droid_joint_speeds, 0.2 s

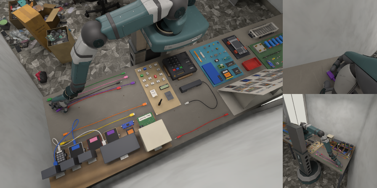R joints 89 89 66 -27 55, 111 -704 799, 50 -41 -76, -64 -77 0, 17, tips 17 25 106, 17 70 108, 6 43 74. Torso joints 801. Base. Camera 520 -355 1690, -33 18 -93, 40 92 3

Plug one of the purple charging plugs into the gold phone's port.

[-0.09, -0.03, 0.08, -0.05, 0.00, 0.82, 0.000, 0.000, 0.000, 0.000, 0.000, 0.000, 0.000, 0.000, 0.000, 0.000, 0.000, 0.000, 0.00]
